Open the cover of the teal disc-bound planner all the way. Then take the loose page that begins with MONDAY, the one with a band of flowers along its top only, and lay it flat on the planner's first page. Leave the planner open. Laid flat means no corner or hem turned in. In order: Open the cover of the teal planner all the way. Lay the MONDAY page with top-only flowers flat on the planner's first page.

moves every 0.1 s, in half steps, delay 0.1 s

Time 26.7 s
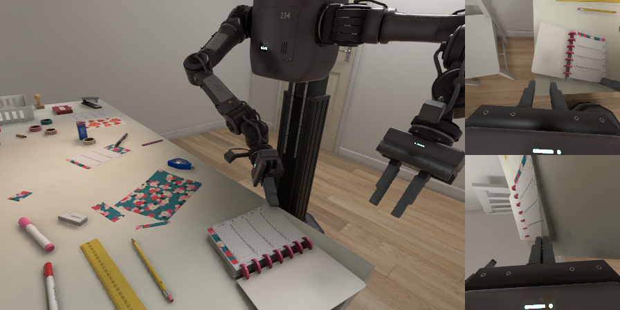C525 R531595381516550415490586549001e474534497 L569567344457587475442495582027e646494419

hold
hold
hold
R500498509
R497498519
R494496527
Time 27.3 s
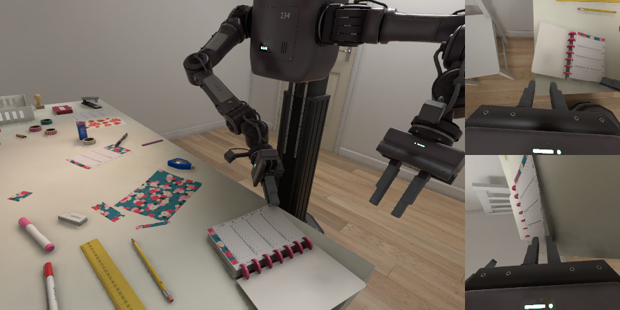C525 R531595382516550415490586549013e473534498 L569568344457587475442495582027e646494419

R494494536
R494488540500500500510
R492478544
R491462550498500499528e461482524
R489444558
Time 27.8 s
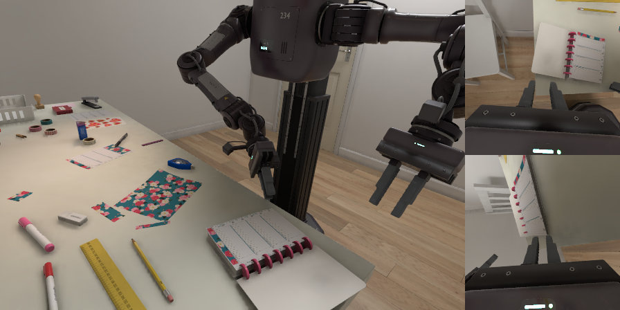C525 R529593391516550415490586549016e466533503 L569567344457587475442495582027e646494419

R488438560500500500525
R490444556
R492456544500500500505
R495470529
R498482517
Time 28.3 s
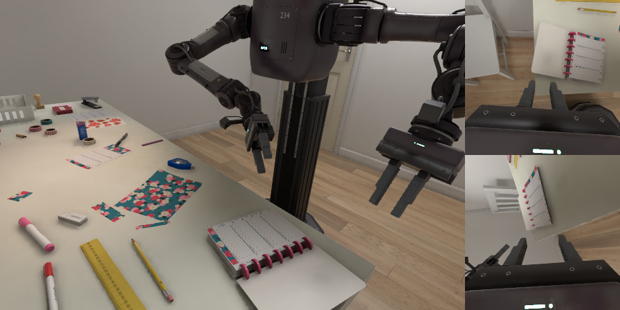C525 R526578405516550415491587549060e454527513 L569567344457587475442495582027e646493419

hold
hold
hold
hold
hold
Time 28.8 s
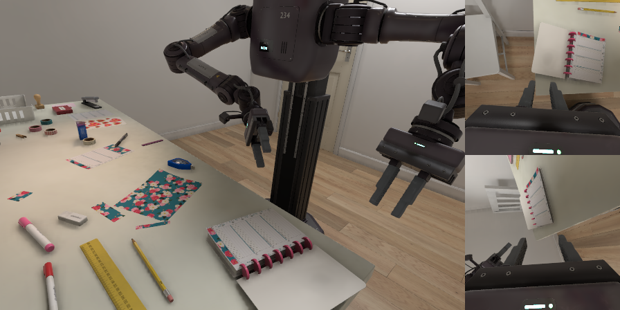C525 R526576407516550415491587549060e453526514 L569568344457587475442495582027e646493419

hold
hold
hold
hold
hold
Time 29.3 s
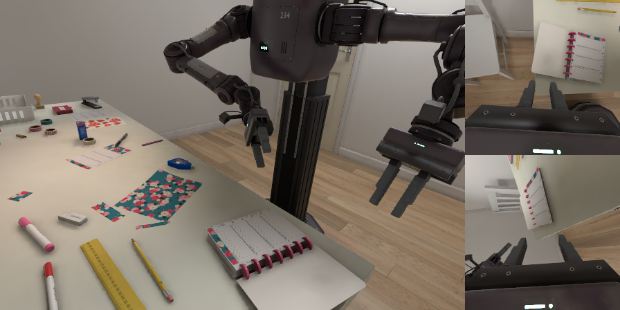C525 R526576407516550415491587549060e453526514 L569568344457587475442495582027e646493419

done
